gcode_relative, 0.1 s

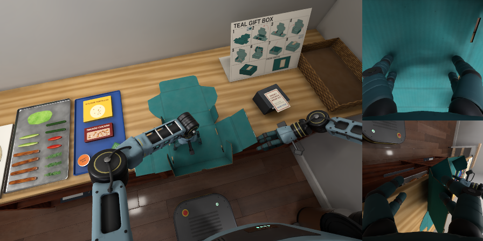R 353 -271 947, -1 75 -66, -1 66 75, 68, tips 18 -42 131, 19 42 131, -19 42 131, -19 -42 131. L 463 33 875, 0 0 -100, 1 100 0, 108, tips 19 62 131, 19 -62 131, -19 -62 131, -19 62 131. Base. Camera 215 104 1681, 41 -8 -91, -23 -97 -2

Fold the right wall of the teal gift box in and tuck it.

T1 G91 G1 X4.3 Y15.4 Z8.8 A-1.7 B-0.3 C-0.6 S67.5
T2 G91 G1 X0.0 Y0.0 Z0.0 A0.0 B0.0 C0.0 S106.2
